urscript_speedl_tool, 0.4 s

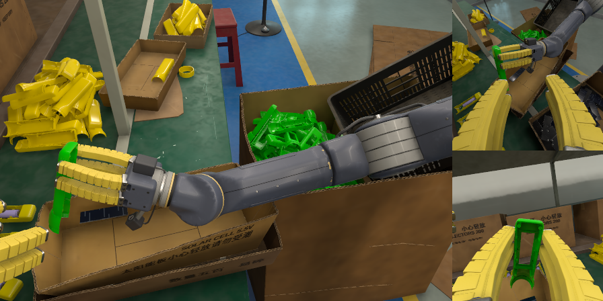R -270 443 451, -95 -29 6, -2 28 96, 40. L -264 389 280, 43 53 73, 85 2 -52, 61. Camera 1453, 0 67 74, 100 0 0

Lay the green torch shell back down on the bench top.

speedl(in_tool([0.004, -0.001, -0.001, 0.01, 0.01, 0.00]), a=5) # right
rq_move(185) # right
speedl(in_tool([0.000, 0.000, 0.000, 0.00, 0.00, 0.00]), a=5) # left
rq_move(116) # left
